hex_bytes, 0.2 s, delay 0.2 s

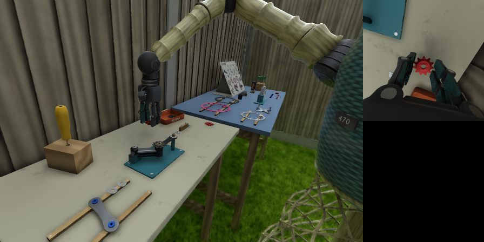R -115 298 732, 1 100 3, -85 -1 52, 45. Camera 369, 2 38 93, 100 -6 0

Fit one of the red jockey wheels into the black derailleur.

8B55FB6E080679E800A8E
